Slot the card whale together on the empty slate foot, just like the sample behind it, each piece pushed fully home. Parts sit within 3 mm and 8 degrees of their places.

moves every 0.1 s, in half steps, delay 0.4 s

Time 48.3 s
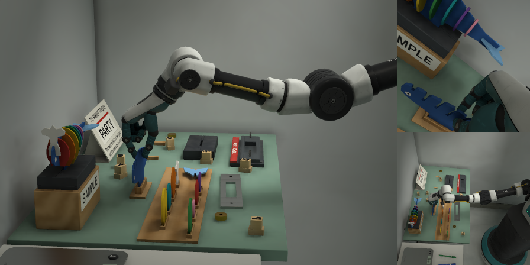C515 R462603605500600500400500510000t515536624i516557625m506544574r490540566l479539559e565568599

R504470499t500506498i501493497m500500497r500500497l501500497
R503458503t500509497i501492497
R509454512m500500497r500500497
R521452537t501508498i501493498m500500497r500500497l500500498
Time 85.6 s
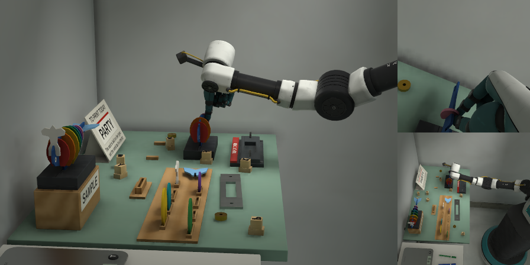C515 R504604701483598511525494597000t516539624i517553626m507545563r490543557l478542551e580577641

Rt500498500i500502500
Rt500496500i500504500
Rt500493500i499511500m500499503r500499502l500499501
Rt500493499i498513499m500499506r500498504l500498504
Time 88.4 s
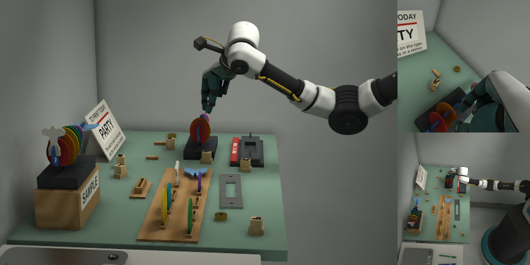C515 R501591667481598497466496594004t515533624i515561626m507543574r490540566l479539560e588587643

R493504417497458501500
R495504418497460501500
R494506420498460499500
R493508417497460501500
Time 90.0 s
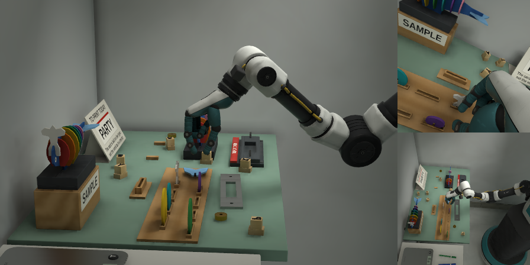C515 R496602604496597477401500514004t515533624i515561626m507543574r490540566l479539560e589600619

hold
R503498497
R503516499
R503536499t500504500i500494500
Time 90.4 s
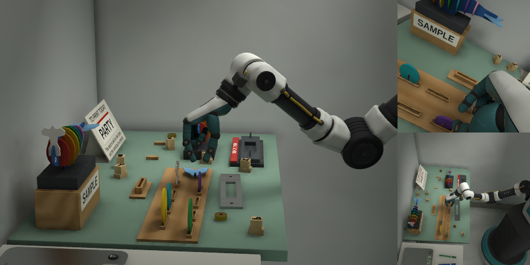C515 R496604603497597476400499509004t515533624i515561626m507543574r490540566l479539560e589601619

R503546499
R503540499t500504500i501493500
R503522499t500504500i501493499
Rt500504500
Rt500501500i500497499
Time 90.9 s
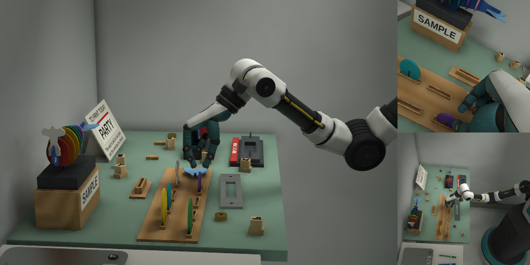C515 R496610603497597476400500509000t515536624i516557626m507543574r490540566l479539560e591603619

R503494499t501505498i501494498m500500499r500501499l500500499
R503484499t501508497i501491497m500500497r500500497l501500497
R502470501500502500500i501492497
R502456511500510500500t501509497i502491497m500500497r500500497
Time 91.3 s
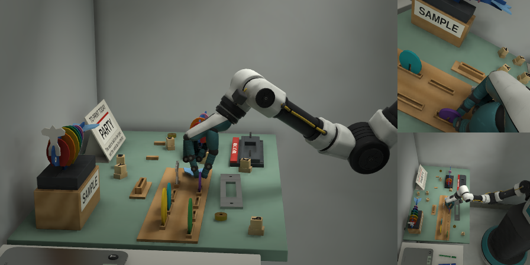C515 R496613603497597476400499509000t515537625i516553626m507543574r490540566l479539560e593604619

R506452525500520500500m500500497r500500497l501500497
R508450545502530501500t501508498m500500497
R510448563502538501500m500500497r500500497
R510448575502542501500m500500497r500500497l500501498
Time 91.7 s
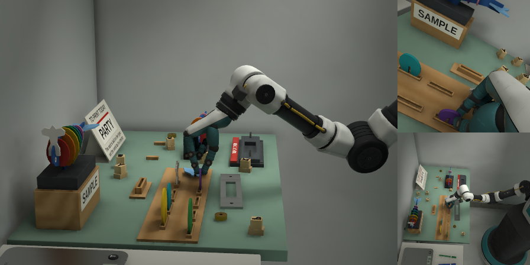C515 R496610603497597476401499510000t515538624i516552626m507544571r491540563l479539557e592603619

R511452578502542501500
R510456580502542501500m500500497r499501498
R510458580502542501500m500501498l500501499
R510462582502544501500
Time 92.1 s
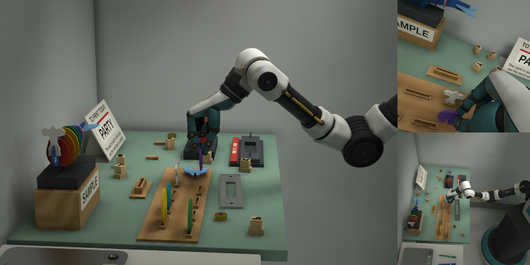C515 R497601613492597478405499531000t515538624i517552626m507544568r491540560l480539554e590601622

R511464582502544501500
R511466582502542501500t502508497i500492497m500501499r500502499l500501499
R511464584502542501500
R511466584503542499500
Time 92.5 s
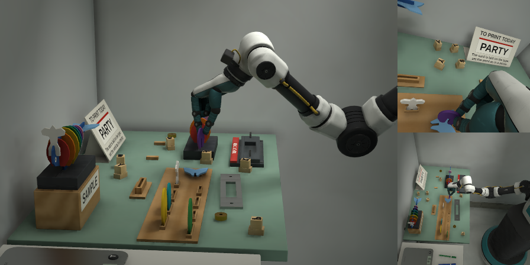C515 R498592631485597482420498560000t515538624i517552626m507544564r490541558l479540553e589596632

R511470584502542501500
R511474584502542501500
R510474586502544501500
R510476586502544501500
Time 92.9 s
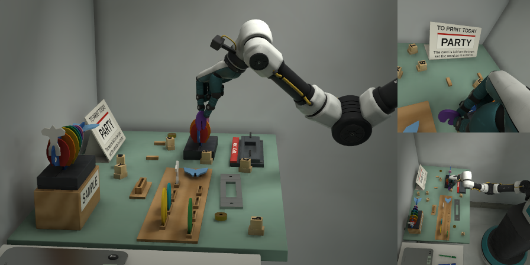C515 R499587645481597487437498578000t515538624i516552626m507545564r490542557l478541552e588592637

R508480586502542501500
R510484586502542501500
R510488586502542501500
R512496587502542501500
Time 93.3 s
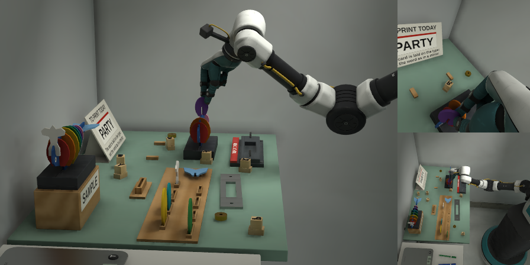C515 R500583663478597494462497592000t515538624i516552626m507545563r490542557l478541552e586586642

R511506584502542501500
R510524575502542501500
R507538560504538501500
R505542535502528501500
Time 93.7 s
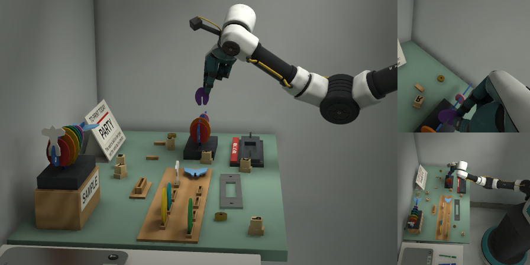C515 R502581680477597501489496599000t515538624i516552626m507545563r490542557l478541552e583580644

R504534514502518501500
R503516503
R504504499
hold
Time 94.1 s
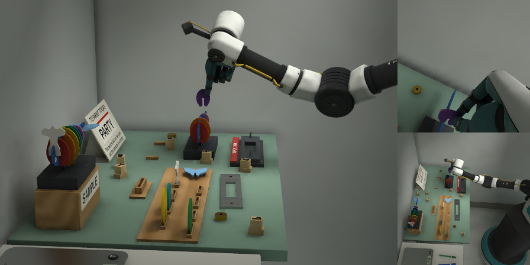C515 R503588695478597508518496598000t515538624i516552626m507545563r490542557l478541552e580575643

hold
hold
R503504497502502501500
R505512498501502503500
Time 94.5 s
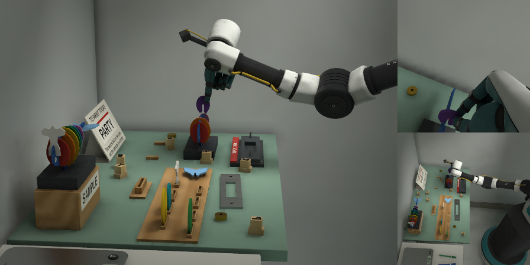C515 R503590696478597509521495598000t515538624i516552626m507545563r490542557l478541552e580576643

R505522498
R504526499
R503536499
R503544499
R503538497
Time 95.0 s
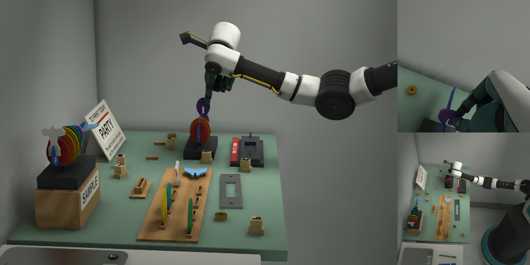C515 R503592695477597510522495597000t515538624i516552626m507545563r490542557l478541552e580577643

R503524497
R503510497
hold
hold
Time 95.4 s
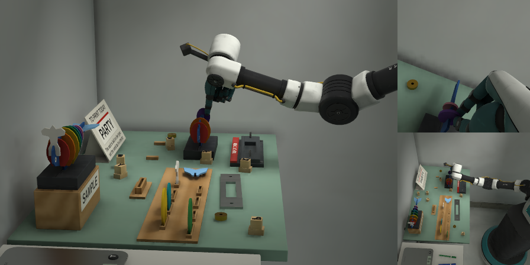C515 R503600696477597510522495597000t515538624i516552626m507545563r490542557l478541552e582580643

hold
Rt501504499i500496499
Rt500499500i500499500
Rt500498500i500502500
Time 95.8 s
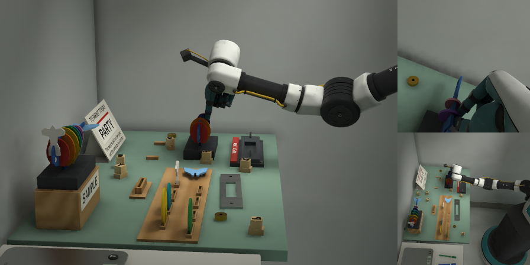C515 R503603695477597510522495597000t515538624i516552626m507545563r490542557l478541552e583581643

Rt500497500i500502500
Ri500502500
Ri499503500
Ri499505500
Ri499505499
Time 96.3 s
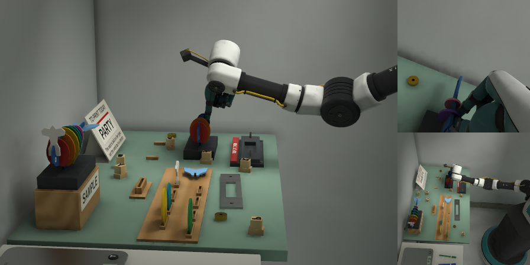C515 R503603695477597510522495597000t515536624i516553626m507545563r490542557l478541552e583581643

Ri499506499
Rt500503500i499506498m500500501r500500501l500500501
Rt500502500i499503500m500501503r500499502l500500503
Ri500501501m500499506r500498506l500499503
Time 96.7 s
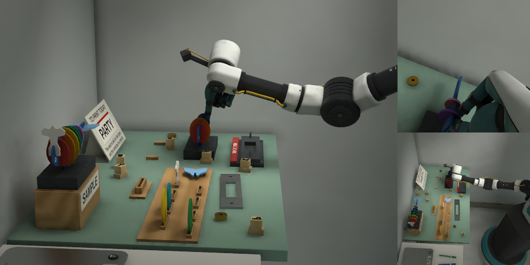C515 R503603696477597510522495597000t515535624i516553626m507545563r490542557l478541552e583581643

Ri500499501m500499504l501498505
Rm500497505l501498504
Rm500499504r500500502l501499504
Rm499499504r500500502l500500502
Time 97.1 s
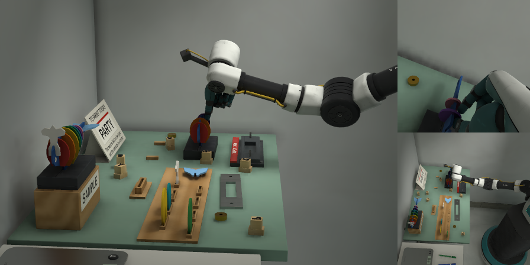C515 R503603695477597510522495597001t515536624i516559625m507546565r490542558l478541553e583581643

R503490499r500500502l500500502
R503482499m500500502r500500502
R504470499
R504462499r500500501
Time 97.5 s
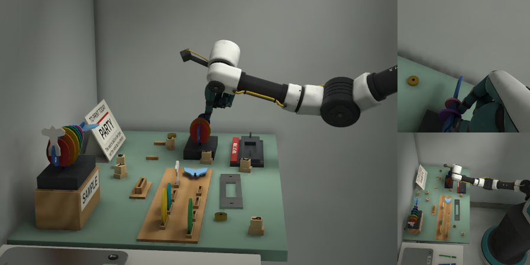C515 R503603695477597510522495597000t515536624i516558626m507543571r490540563l479539558e583581643

R501454490500496500500t500496500i499504500
R498450474500488500500
R494454449500478500500i500503500
R488464424500468500500i500501500
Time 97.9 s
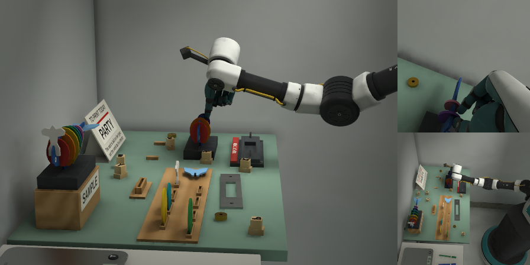C515 R503600696477597510522495597000t515536624i516558626m507543574r490540565l479539560e582580643

R483476403500460500500
R481484396498458499500
R480488393498456499500
R480492393498456499500
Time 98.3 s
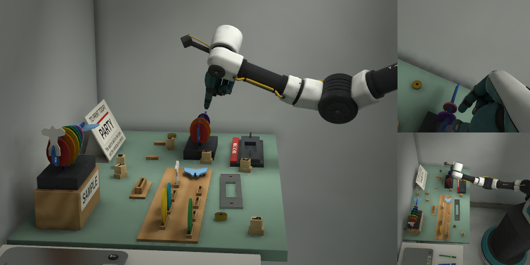C515 R502592691476597509515495599004t515533624i515561626m507543574r490540566l479539560e582580643

R480494393498456499500
R480494393498458499500
R480496393498458499500
R480498393500458500500
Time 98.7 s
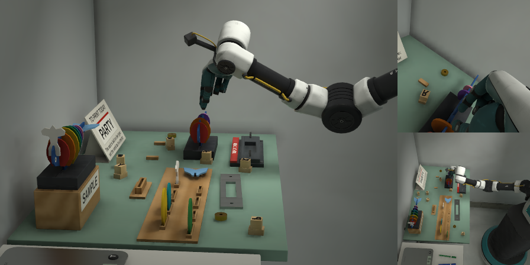C515 R498589672476597501488495599004t515533624i516561626m507543574r490540566l479539560e583585638

R480500393500458500500
R480500393498458499500
R480502393498458499500
R480504393498456499500
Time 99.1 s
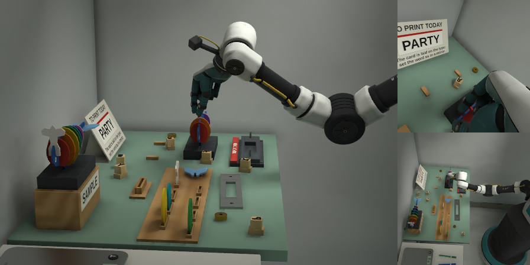C515 R494589651477597494460496592004t515533624i516561626m507543574r490540566l479539560e582589629

R480506393498456499500
R480504393498458499500
R480508393498458499500
R480510393500458500500
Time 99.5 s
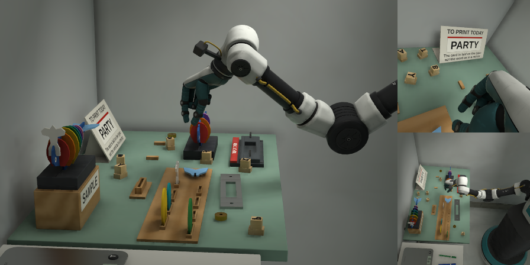C515 R490590630480597487436497577004t515533624i516561626m507543574r490540566l479539560e581592618

R479512395500458500500
R479514395498458499500
R480516400498458499500
R481522402498460499500
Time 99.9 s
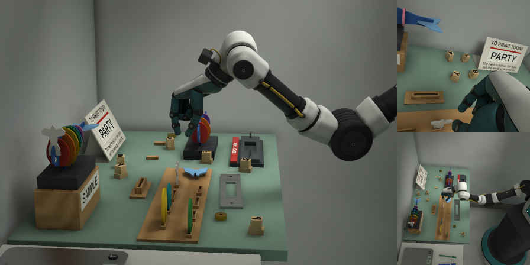C515 R486592609486597482417498555004t515533624i516561626m507543574r490540566l479539560e579592606

R486526419500466500500
R491526442500474500500
R496520469499484502500
R500508487497492501500
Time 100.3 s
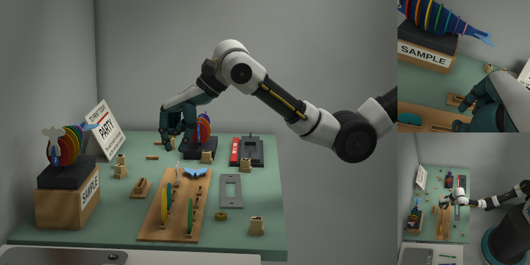C515 R482595589492597478405499530004t515533624i516561626m507543574r490540566l479539560e578590596

hold
hold
R503496499
hold
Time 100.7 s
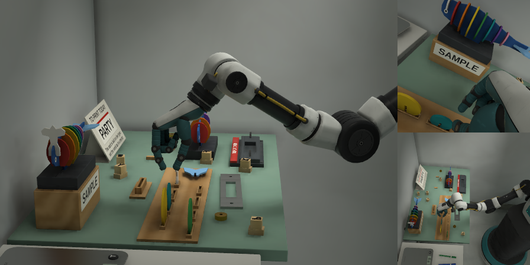C515 R480601577497597477401500511004t515533624i516561626m507543574r490540566l479539560e578589591

hold
R503516499
R501536498t500504500i500495500
R503548499
R503538499t500504500i501494500
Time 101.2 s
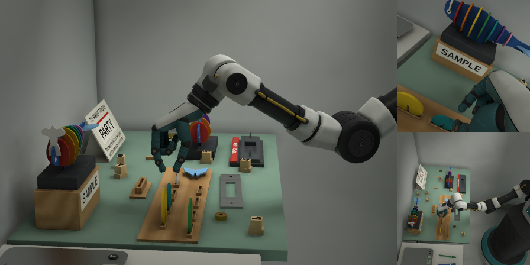C515 R480601577497597476401499510004t515533624i516561626m507543574r490540566l479539560e578589591

R503522499t500504500i501494500
R503508499t500504500i501494499
R503496499500500500500t500504500
R503494499t500503499i500495498
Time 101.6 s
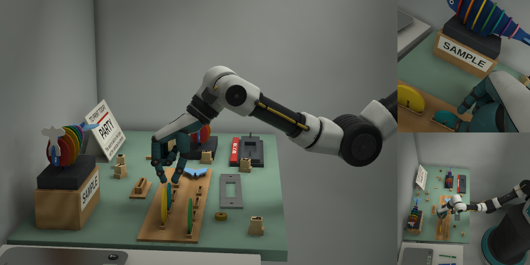C515 R479609577497597476401499510000t515536624i516556626m507543574r490540566l479539560e580592591

R502482501t501507497i501492497m500500497r500500498l500500498
R501470503t501507497r500500497l501500497
R506454513500510500500t501508497i501491497m500500497
R510448527502520501500m500500497r500500497l501501497
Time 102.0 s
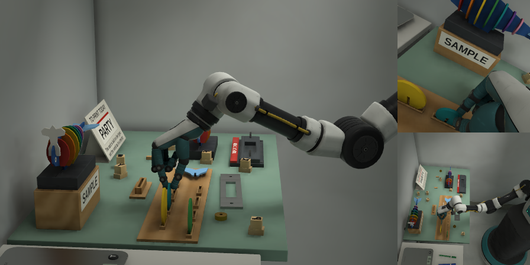C515 R480610576497597476401500510000t515538625i516553626m507543574r490540566l479539560e580592592

R516440552502532501500m500500497r500500497
R519440572502538501500m500500497l500500498
R524446589502542501500m500500497r500500497l500500498
R524454595502542501500
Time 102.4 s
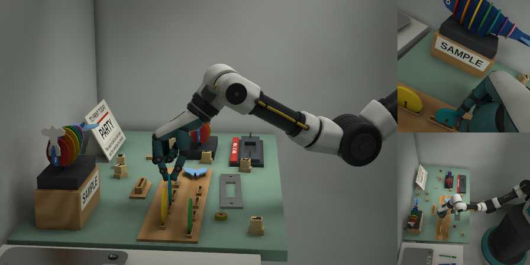C515 R480604579496597476401500516000t515538624i516553626m507543570r490540563l479539557e579591592

R525458598502542501500m500500497r500501497l500501498
R525460598502542501500
R525464598502542501500
R525466600502542501500m500501498r499501499l500501499
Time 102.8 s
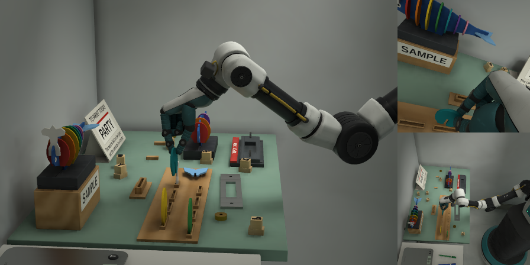C515 R483595593490597479408499538000t515538624i516552626m507543567r490540560l479540554e578591596

R526468602502542501500
R526470600502542501500
R526474600502542501500
R525476600502542501500
